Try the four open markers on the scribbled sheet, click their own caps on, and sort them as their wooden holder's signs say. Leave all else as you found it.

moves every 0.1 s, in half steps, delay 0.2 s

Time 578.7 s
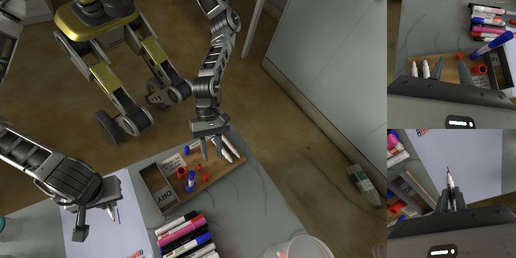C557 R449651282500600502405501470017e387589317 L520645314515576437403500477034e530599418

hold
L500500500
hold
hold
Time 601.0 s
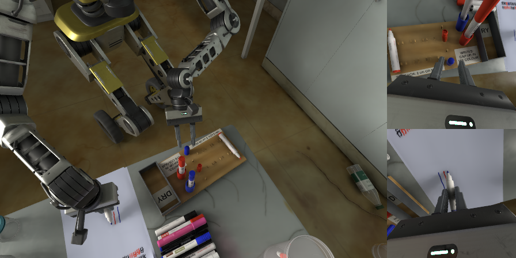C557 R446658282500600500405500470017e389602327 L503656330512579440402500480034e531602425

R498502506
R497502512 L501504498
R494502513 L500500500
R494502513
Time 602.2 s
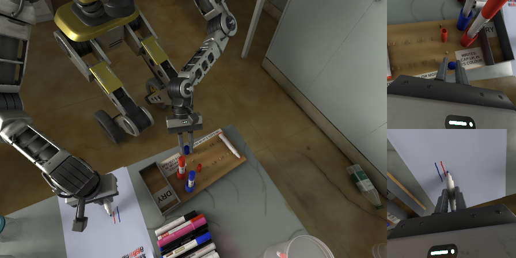C557 R444658289500600500405500470017e385602330 L503656328512579440402500480018e530602424

R494502513 L500456500
R497500512 L502468501
R498500508 L502484499
L500496500
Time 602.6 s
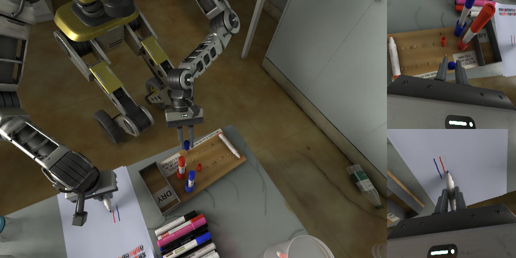C557 R443658292500600500405500470017e383603331 L503646328512579440402500480018e532600423

L498500499
hold
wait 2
R501486502495496495500 L506494500506496510500
R501472504493492488500e474494512 L510486501511494520500
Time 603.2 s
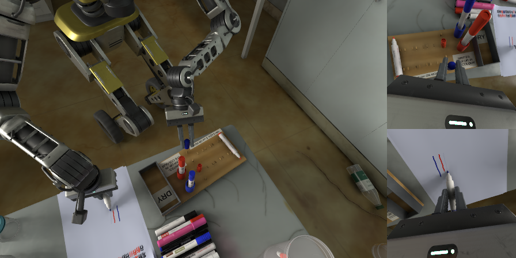C557 R443658292500600500405500470017e382602331 L503646328512579440402500480018e533600423

R506458510488486482500e462490517 L514478502516492527500
R512454518485482477500e455488521 L514476502519492530500
R522456527484480475500 L514474502520492532500
R532464534484480473500 L516474500518492534500
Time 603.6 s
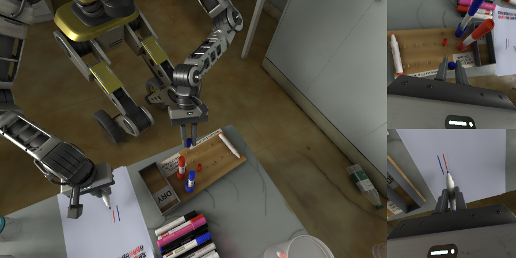C557 R444652293510599494408507462017e375600335 L505643329502585448404487475018e535597422

R543474541484480473500 L516474502518490534500
R548480546484480473500 L516474502520490532500
R549484548484480475500e486512538 L512472501520492532500
R551484549484480475500e489516541 L515472500518492534500
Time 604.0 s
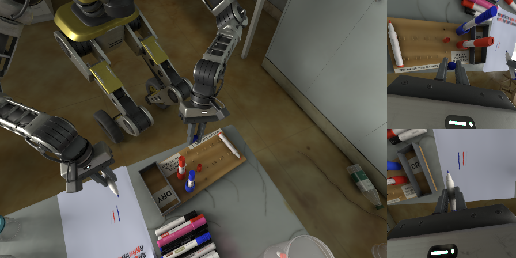C557 R451645301530594485417519448017e369600341 L508638329484590460412469466018e537593420

R551484549484480473500e492514539 L514472502518490534500
R551484551484480473500 L514472502520490532500
R551482551483480473500 L515470500520492532500
R551482551483480473500e490502522 L515470500520492532500
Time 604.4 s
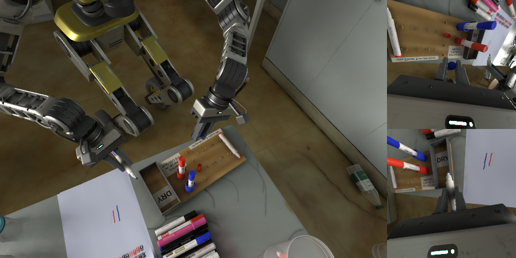C557 R462641311550584480430526434017e367603349 L511632329464588470424454455018e538590416

R551482551484480473500e489496510 L516470500518490532500
R551482551484480475500e492492500 L514470502518490532500
R550480553484480475500e494490492 L512470501518490532500
R548480552484480473500e497494489 L505474503518492532500
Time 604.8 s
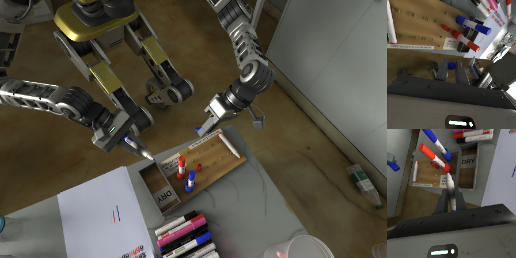C557 R472637322568570479446529421017e365603352 L515625329445581480440445443018e537585411

R548482552484480473500e502502494 L492486508513494522500
R550480553484480473500e510506494 L477498510507496512500
R556476546484480475500 L481504507
R559474536485482477500 L493502502
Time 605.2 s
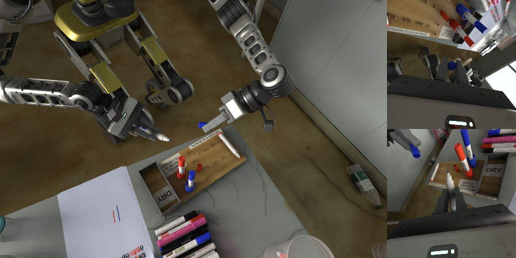C557 R483633333583553483464528411017e366603350 L514621330431571485454441434018e535585409

R551476518491488487500e535516476
R536480504497496495500e531508471
R518490495e517504482
hold
